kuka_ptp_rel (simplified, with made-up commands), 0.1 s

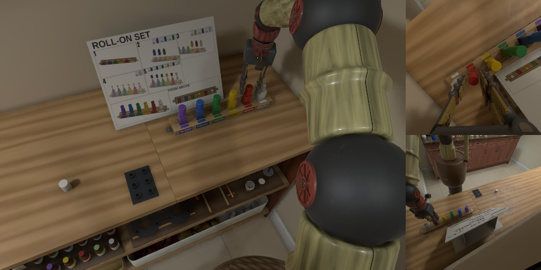R joints -16 42 23 61 1 54 3, 737 206 105, -1 0 -100, -22 98 1, 34. Torso joints 302. Base. Camera 11 172 796, 55 14 -82, 33 -94 6

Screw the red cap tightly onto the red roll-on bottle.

PTP_REL {A1 -0.02, A2 0.18, A3 -0.10, A4 -0.18, A5 -0.07, A6 0.23, A7 -11.62}
